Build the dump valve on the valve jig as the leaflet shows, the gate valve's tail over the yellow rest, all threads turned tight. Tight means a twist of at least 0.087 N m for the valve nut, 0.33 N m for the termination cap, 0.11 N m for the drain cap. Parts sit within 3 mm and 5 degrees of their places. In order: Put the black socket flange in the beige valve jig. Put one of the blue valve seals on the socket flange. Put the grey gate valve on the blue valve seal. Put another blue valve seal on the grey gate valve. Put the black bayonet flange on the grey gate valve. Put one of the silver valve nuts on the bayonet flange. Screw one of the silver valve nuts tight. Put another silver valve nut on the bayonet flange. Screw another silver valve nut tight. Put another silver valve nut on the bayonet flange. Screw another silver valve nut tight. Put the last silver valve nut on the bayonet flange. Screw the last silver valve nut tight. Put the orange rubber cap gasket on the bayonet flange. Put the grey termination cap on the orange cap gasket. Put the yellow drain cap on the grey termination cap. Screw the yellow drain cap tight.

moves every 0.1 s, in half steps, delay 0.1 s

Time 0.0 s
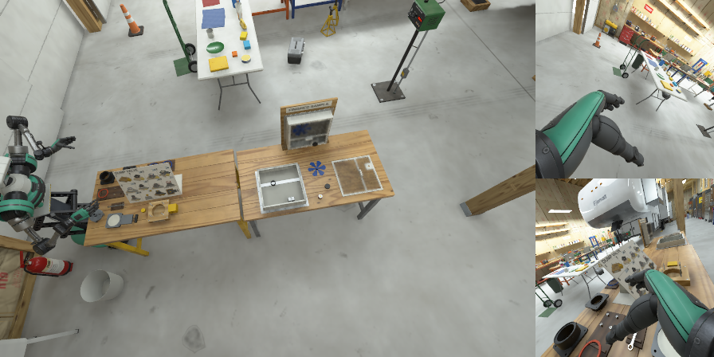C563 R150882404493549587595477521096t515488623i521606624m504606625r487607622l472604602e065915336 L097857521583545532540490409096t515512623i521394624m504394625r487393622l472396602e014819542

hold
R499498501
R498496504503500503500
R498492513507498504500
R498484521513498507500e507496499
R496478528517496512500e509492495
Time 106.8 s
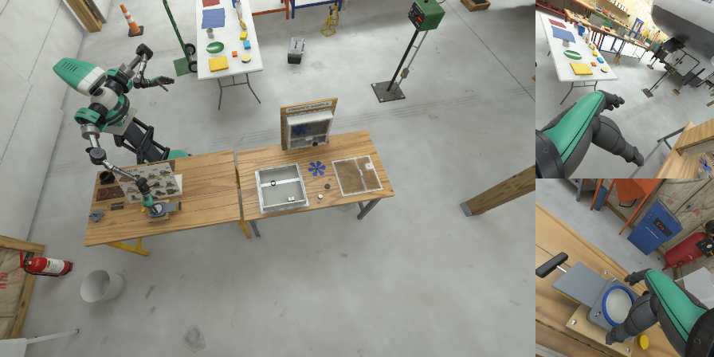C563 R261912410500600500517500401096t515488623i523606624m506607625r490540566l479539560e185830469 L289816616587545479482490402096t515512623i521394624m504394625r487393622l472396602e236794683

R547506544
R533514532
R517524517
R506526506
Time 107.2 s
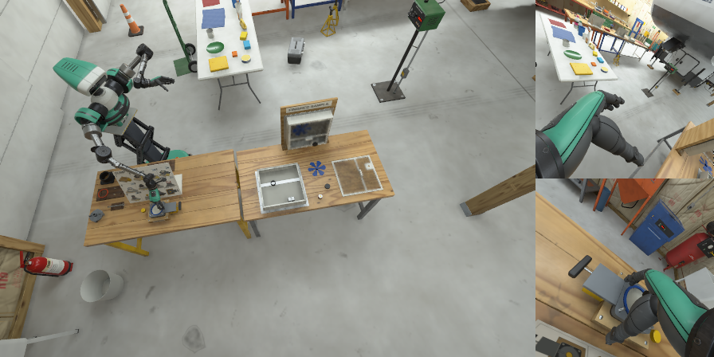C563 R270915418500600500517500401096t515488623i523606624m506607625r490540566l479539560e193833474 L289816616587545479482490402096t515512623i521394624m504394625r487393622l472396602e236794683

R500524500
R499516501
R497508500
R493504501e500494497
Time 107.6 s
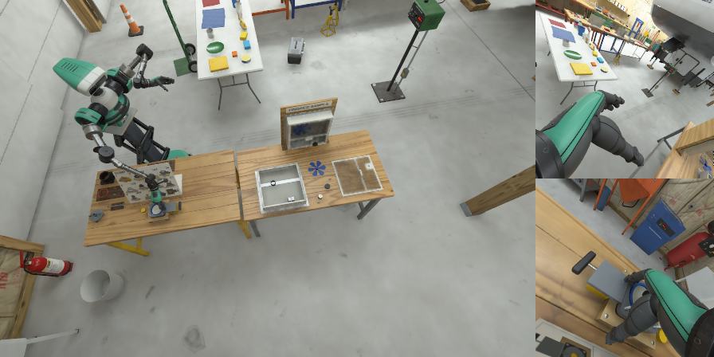C563 R270918419500600500516500401096t515488623i523606624m506607625r490540566l479539560e194835475 L289816616587545479482490402096t515512623i521394624m504394625r487393622l472396602e236794683

R492502500
R490500501
R492500500
R494494500
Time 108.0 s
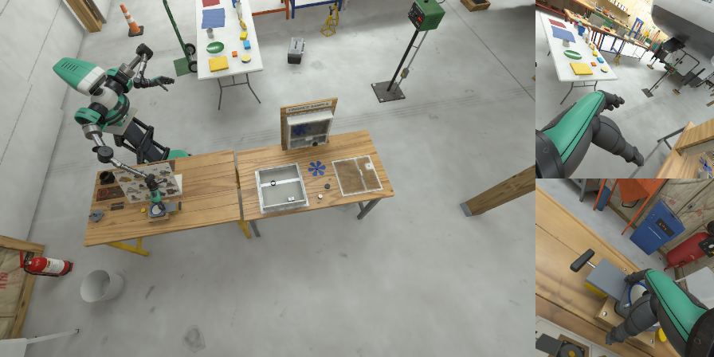C563 R268919419500600500516500401096t515488623i523606624m507607625r490540566l479539560e193834474 L289816616587545479482490402096t515512623i521394624m504394625r487393622l472396602e236794683

R500488500m499499500
R500476497
R494468494
R479472478
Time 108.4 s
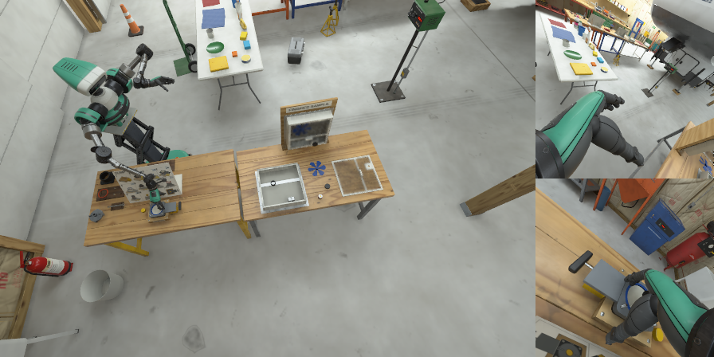C563 R268915418500600500516500401096t515488623i523606624m506606625r490540566l479539560e192832473 L289816616587545479482490402096t515512623i521394624m504394625r487393622l472396602e236794683

R466482464
R455488452
R453492451
R460494458
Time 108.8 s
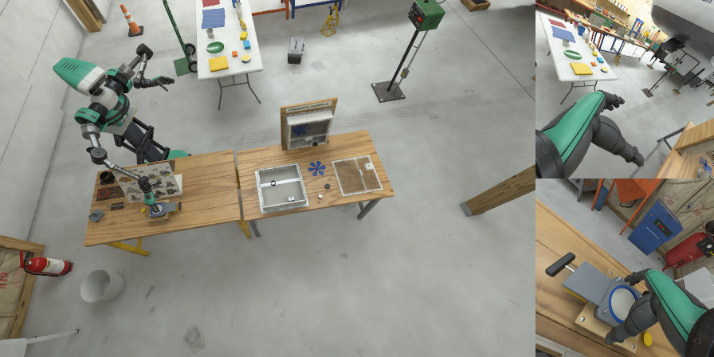C563 R261912411500600500516500401096t515488623i523606624m506606625r490540566l479539560e186830469 L289816616587545479482490402096t515512623i521394624m504394625r487393622l472396602e236794683

R471496470
R486498486m501500500
R493500496499500501500
hold
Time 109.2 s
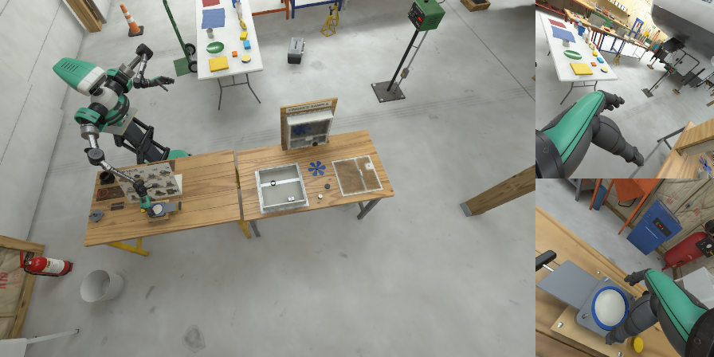C563 R256911405500600500517500401096t515488623i523606624m506606625r490540566l479539560e182830468 L289816616587545479482490402096t515512623i521394624m504394625r487393622l472396602e236794683

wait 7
R500498500
hold
hold
hold
hold
R500500500
hold
hold
hold
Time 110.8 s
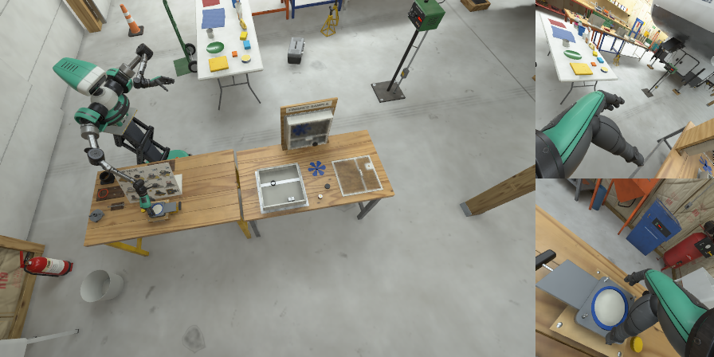C563 R256911405500600500517500401096t515488623i523606624m507606625r490540566l479539560e182830468 L289816616587545479482490402096t515512623i521394624m504394625r487393622l472396602e236794683

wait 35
R500492500
R501480501
R501458504499500499500
R503436511496498496500e466464485
R505412520492498491500e452456482
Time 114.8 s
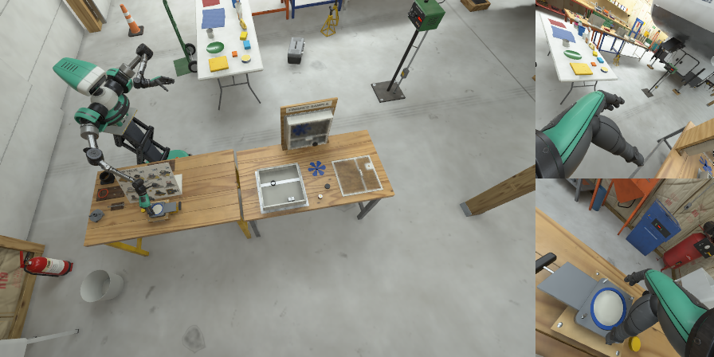C563 R256907406500600499517499401096t515488623i523606624m507606625r490540566l479539560e180828467 L289816616587545479482490402096t515512623i521394624m504394625r487393622l472396602e236794683

R508394531486496488500
R513386546479494481500
R517388558472494474500
R522396573468494467500
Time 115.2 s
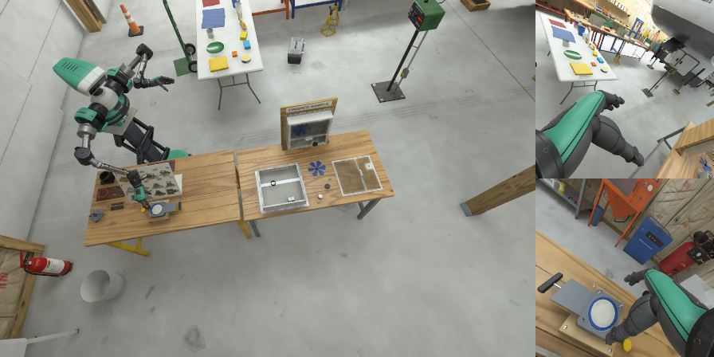C563 R258887411509599489519488403096t515488623i523606624m507606625r490540566l479539560e168820463 L289816616587545479482490402096t515512623i521394624m504394625r487393622l472396602e236794683

R525406584464492462500
R530418596466492461500
R536430604468494461500
R540440611475492463500e521496499
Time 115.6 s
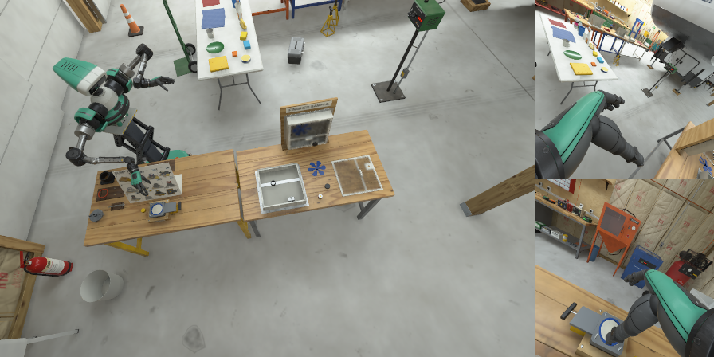C563 R263866427535588467516460410096t515488623i523606624m507606625r490540566l479539560e158819462 L289816616587545479482490402096t515512623i521394624m504394625r487393622l472396602e236794683

R542450614481490466500e534492504
R544458616489488474500e547492505
R547464619495486483500e555492508
R547468619500484489500e559490510
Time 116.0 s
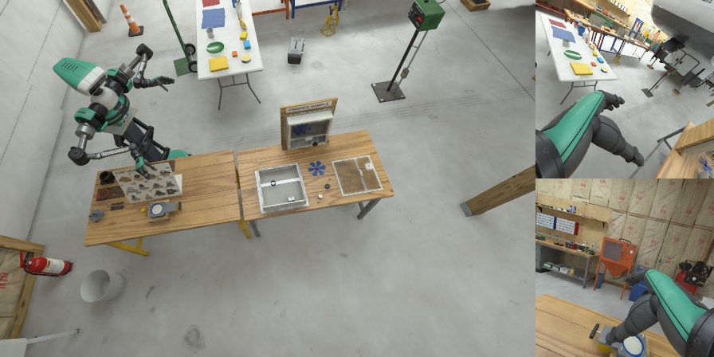C563 R274853453558571459510444418096t515488623i523606624m507606625r490540566l479539560e167818463 L289816616587545479482490402096t515512623i521394624m504394625r487393622l472396602e237794682

R547472619503482494500e560486514
R547474619506482500500e563484517
R547476619508482503500e570484524
R541480607507486504500e567486527
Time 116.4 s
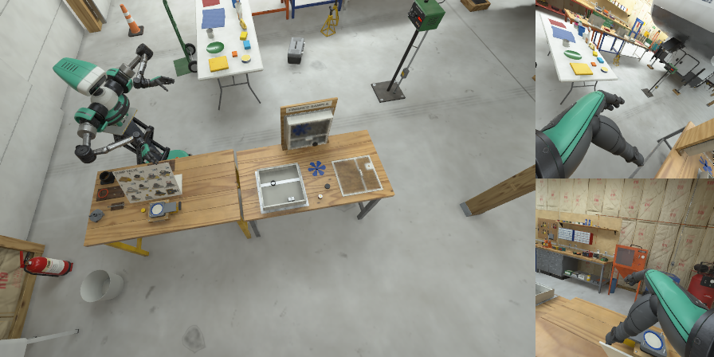C563 R283847478565569468519445418096t515488623i523606624m507606625r490540566l479539560e180815467 L289816616587545479482490402096t515512623i521394624m504394625r487393622l472396602e236794682

R535484589506488506500e560486528
R524490563e543488522
R516490540503496500500
R507498519
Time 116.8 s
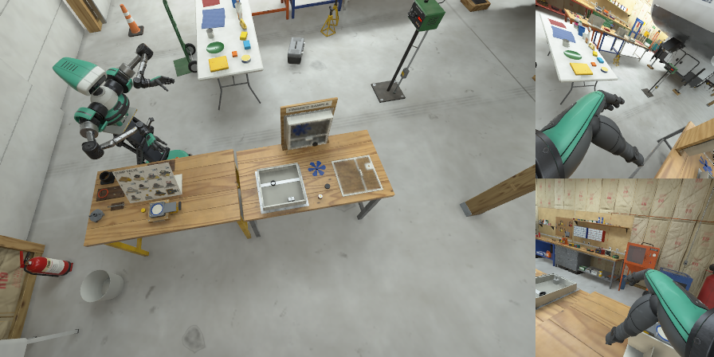C563 R290844495565572475526448418096t515488623i523606624m507606625r490540566l479539560e189812471 L289816616587545479482490402096t515512623i521394624m504394625r487393622l472396602e237793682

hold
hold
hold
hold
hold
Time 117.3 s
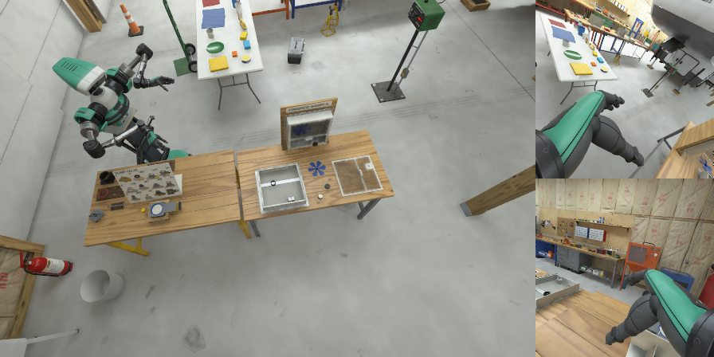C563 R290844497565572476526449418096t515488623i523606624m507606625r490540566l479539560e191812472 L289816616587545479482490402096t515512623i521394624m504394625r487393622l472396602e237793683

B501501500
B503502501
B505503502
B508504503
B510506504
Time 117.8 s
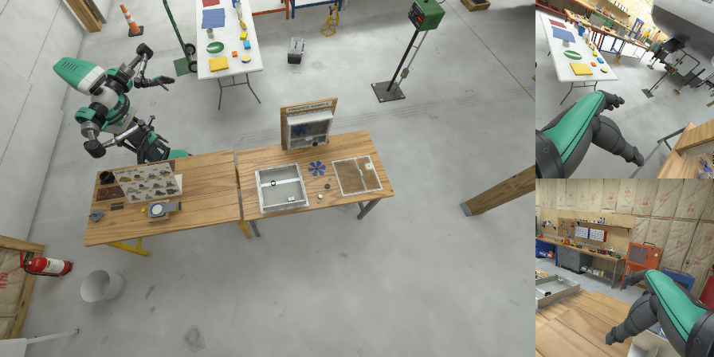C563 R292844498565572476526449418096t515488623i523606624m507606625r490540566l479539560e192812472 L290816617587545480482490402096t515512623i521394624m504394625r487393622l472396602e237793683

B513508505
B515510505
B518511506
B519513507
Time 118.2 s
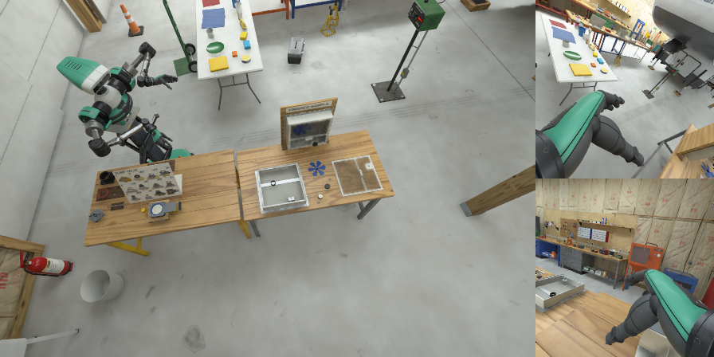C563 R300844502565572477527449418096t515488623i523606624m507606625r490540566l479539560e199812474 L296816620587545481483490402096t515512623i521394624m504394625r487393622l472396602e242793686

B522514509
B524515509
B526516510
B528518510
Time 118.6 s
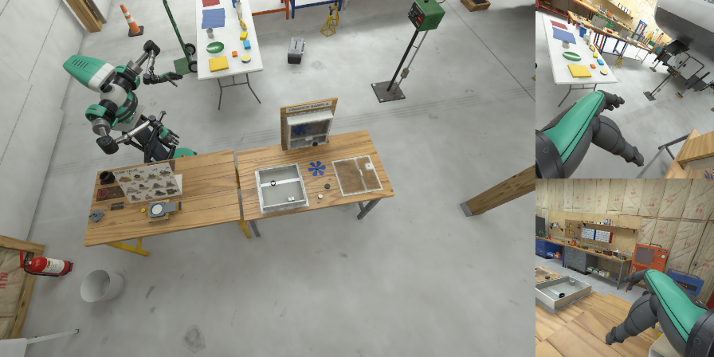C563 R312844509566572479529449419096t515488623i523606624m507606625r490540566l479539560e212812478 L306816627588545483486490402096t515512623i521394624m504394625r487393622l472396602e250793691

B531519511
B532521512
B534522513
B535523513
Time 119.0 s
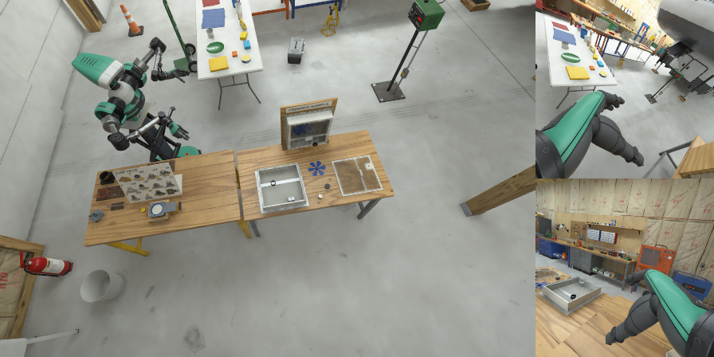C563 R330844519567572481532449420096t515488623i523606624m507606625r490540566l479539560e230812485 L319816637588545486489490401096t515512623i521394624m504394625r487393622l472396602e260793699

B537523514
B538524514
B540525515
B541527515
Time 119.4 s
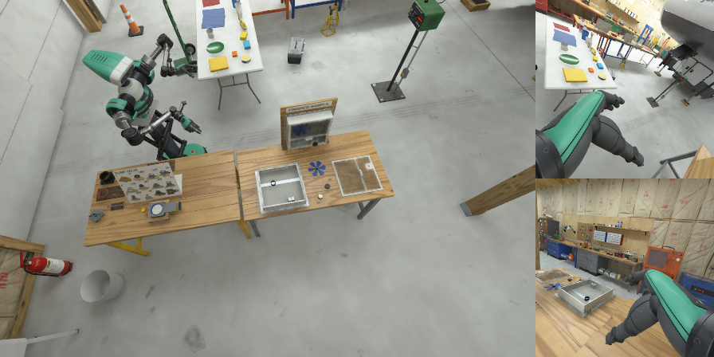C563 R352844533567572484536449422096t515488623i523606624m507606625r490540566l479539560e256812496 L336816651589545490494490401096t515512623i521394624m504394625r487393622l472396602e276793711

B542527516
B543528516
B544528517
B545529517
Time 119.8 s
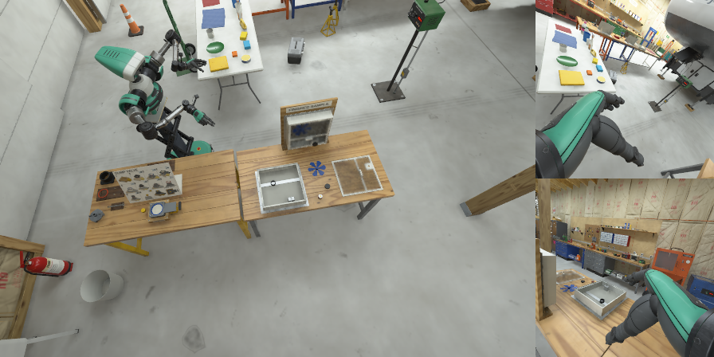C563 R372844547568572487539449423096t515488623i523606624m507606625r490540566l479539560e275812504 L351816664589545494498490401096t515512623i521394624m504394625r487393622l472396602e287793720

B545529517
B546529517
B546529517
B546530517
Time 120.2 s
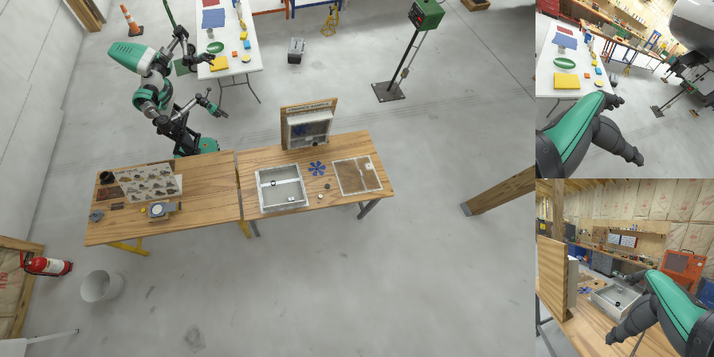C563 R395844565569572490543449425096t515488623i523606624m507606625r490540566l479539560e300812517 L369816681589545498503490401096t515512623i521394624m504394625r487393622l472396602e302793733

B546530517
B546530517
B546529517
B546529517
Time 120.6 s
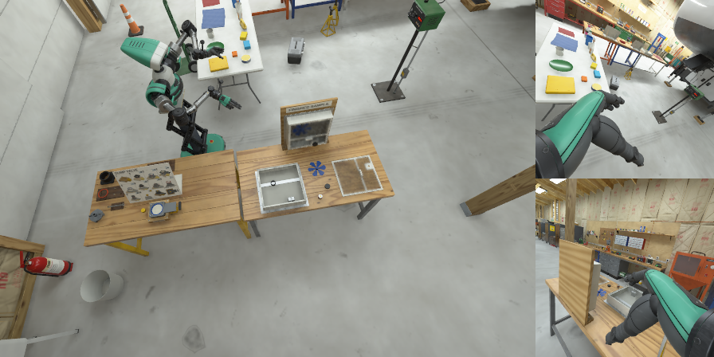C563 R418844584569572493546449428096t515488623i523606624m507606625r490540566l479539560e325812532 L386816699589545502508490401096t515512623i521394624m504394625r487393622l472396602e316793748

B545529517
B544529517
B544528517
B543528516
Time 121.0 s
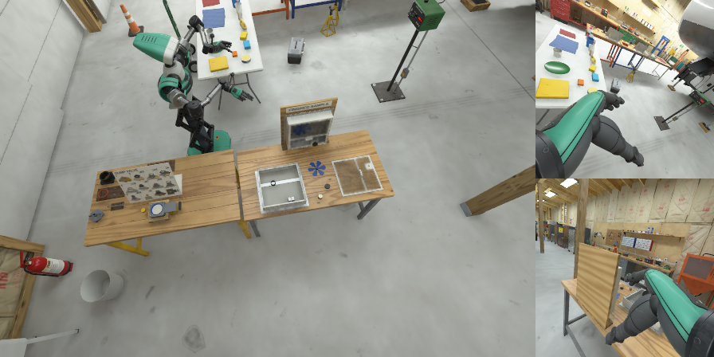C563 R439844604569572497550449430096t515488623i523606624m507606625r490540566l479539560e349812547 L401816717589545507513490401096t515512623i521394624m504394625r487393622l472396602e329793762

B542527515
B541526515
B540525515
B539525515
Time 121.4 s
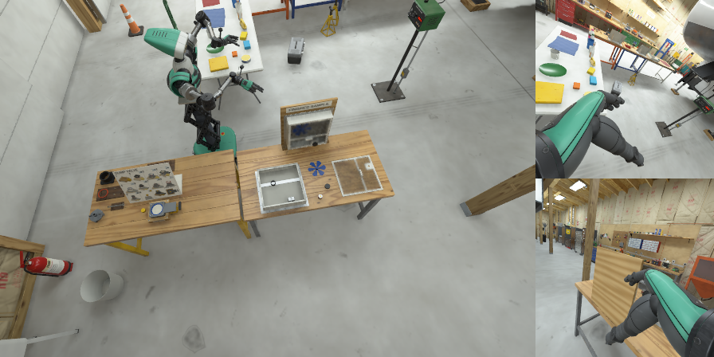C563 R457844623569572500553449432096t515488623i523606624m507606625r490540566l479539560e370812563 L415816734589545511517490402096t515512623i521394624m504394625r487393622l472396602e341793777

B537524514
B535523513
B534521512
B532520512
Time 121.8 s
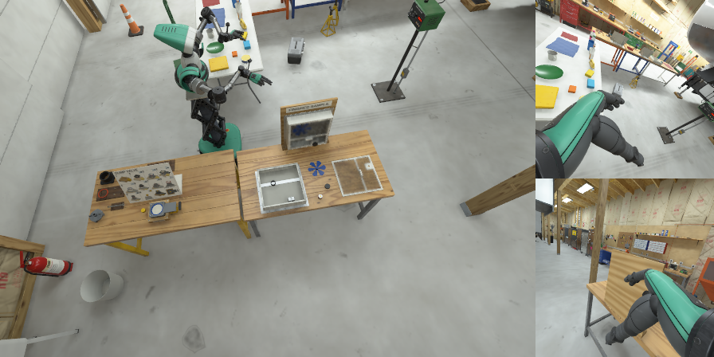C563 R475844643569572503556449435096t515488623i523606624m507606625r490540566l479539560e393812581 L427816752588545515521490403096t515512623i521394624m504394625r487393622l472396602e353793793

B530519512
B528518511
B527517510
B524516509
